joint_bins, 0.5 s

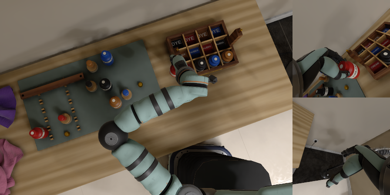R joints 126 121 -97 131 -124 89 -152, 419 -405 1052, 0 0 -100, 96 -30 0, 81, tips 13 -10 103, 18 89 104, 3 90 105. L joints 90 73 -60 116 100 -115 122, 547 243 1006, 2 2 -100, -92 -40 -3, 28, tips 13 -19 105, 18 -59 106, 3 -60 105. Torso joints 181. Base. Camera 315 356 1978, 12 0 -99, 1 -100 0

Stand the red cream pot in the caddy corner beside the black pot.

128 128 128 128 128 128 128 255 128 128 128 128 128 128 128 128 128 119 86 120 105 93 143 115 40 128 128 128 128 128 128 128 128 128 128 128 128 128
